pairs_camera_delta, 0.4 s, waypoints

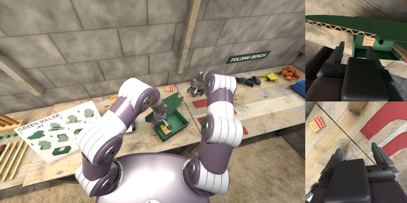R 334 -71 874, 12 33 94, 94 28 -22, 92. L 44 174 767, 1 61 79, 88 -38 28, 70. Base. Head 0 51. Camera 1655, 0 -62 -78

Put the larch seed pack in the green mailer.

R: position x=+0 y=+0 z=+0 | L: position x=-111 y=+34 z=-42 rotation rx=-0.2 ry=+1.8 rz=+3.1 grip=+1 | base forward=+0 left=+0 turn_left=+0.0 | head pan=-0.1 tilt=+0.0
